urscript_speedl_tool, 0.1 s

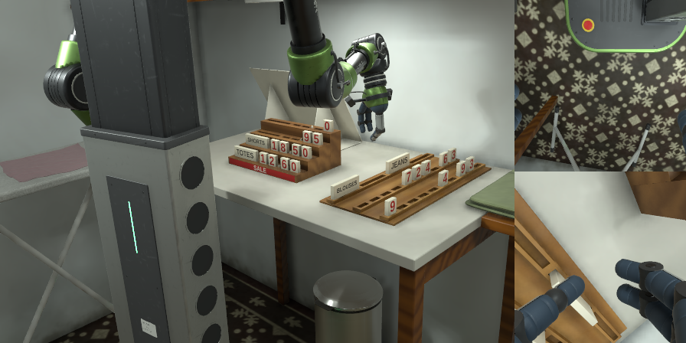R 298 399 1442, -4 92 38, -27 -38 89, 26, tips 0 -22 145, 12 21 147, -12 21 147. L -293 625 1293, 2 100 2, -67 3 -74, 126, tips 0 75 145, 12 -74 147, -12 -74 147. Base. Camera 1398, -2 33 94, 100 7 0

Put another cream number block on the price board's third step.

speedl(in_tool([-0.115, -0.161, -0.009, 0.31, 0.16, -0.63]), a=5) # right
rq_move(204) # right
set_thumb([0.000, 0.000, 0.000]) # right
set_index([0.000, 0.000, 0.000]) # right
set_middle([0.000, 0.000, 0.000]) # right
speedl(in_tool([0.000, 0.000, 0.000, 0.00, 0.00, 0.00]), a=5) # left
rq_move(0) # left
set_thumb([0.000, 0.000, 0.000]) # left
set_index([0.000, 0.000, 0.000]) # left
set_middle([0.000, 0.000, 0.000]) # left
set_base([0.000, 0.000, 0.00])
